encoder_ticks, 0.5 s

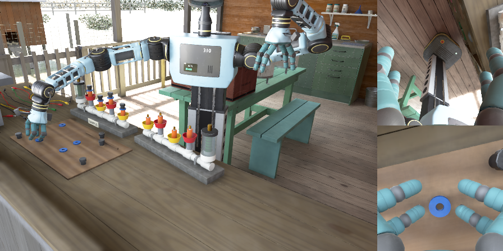R joints 73 61 -90 48 -94 55 -66, 560 -601 899, 28 -19 -94, -56 -83 0, 38, tips 19 -27 112, 19 27 111, -19 27 112, -19 -27 112. L joints 161 72 -125 110 -59 115 -11, 349 339 1254, 0 0 -100, 64 -77 0, 112, tips 19 66 131, 19 -66 131, -19 -66 131, -19 66 131. Torso joints 750. Base. Camera 1413 355 1465, -88 -27 -40, -31 95 3
2880,2746,1021,2597,978,2673,1294,38,19,-27,112,19,27,111,-19,27,112,-19,-27,112,3882,2866,630,3302,1376,3353,1919,112,19,66,131,19,-66,131,-19,-66,131,-19,66,131,750,0,0,2048

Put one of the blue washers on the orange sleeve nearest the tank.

2867,2733,1021,2577,984,2660,1288,38,19,-26,112,19,27,111,-19,27,112,-19,-27,111,3881,2865,629,3301,1376,3352,1919,112,19,66,131,19,-66,131,-19,-66,131,-19,66,131,750,0,0,2048
